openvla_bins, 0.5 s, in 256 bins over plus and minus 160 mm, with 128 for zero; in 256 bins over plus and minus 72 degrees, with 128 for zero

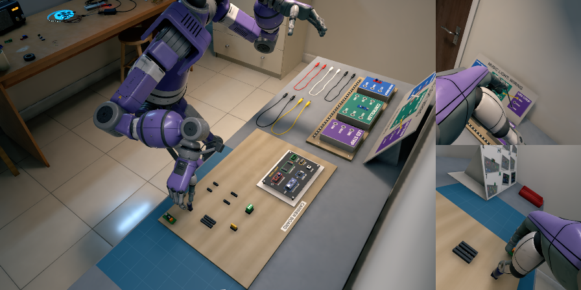R -92 171 972, 7 79 60, -51 55 -66, 9, tips 15 29 124, 15 64 125, 6 43 74, -10 40 66. L 304 -390 1106, 13 95 -30, -99 11 -7, 96, tips 15 12 123, 21 -106 124, 4 -106 125, -13 -107 122. Base. Camera 864, -4 -72 -70

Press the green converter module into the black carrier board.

88 148 126 136 141 145 25 128 128 128 128 128 128 128 128 128 128 128 128 128 128 128 128 128 128 255 128 128 128 128 128 128 128 128 128 128 128 128 128 128 128
